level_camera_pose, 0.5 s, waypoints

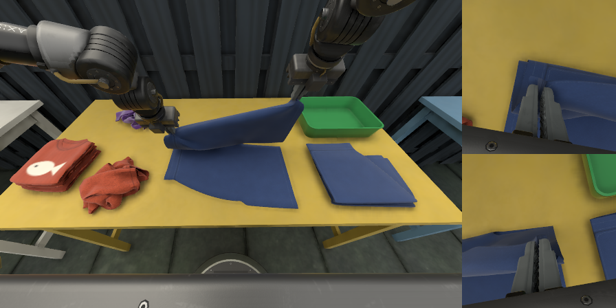R 193 243 422, -1 91 42, 100 0 1, 3. L -217 370 415, -1 91 42, 100 0 1, 5. Base. Camera 1320, 0 77 63, 100 0 0
R548561355499591542600500501003 L446593354499591542600500501005 B500500500

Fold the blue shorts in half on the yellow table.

R547561356500591542600499501000 L445593354499591542600500501004 B501500502
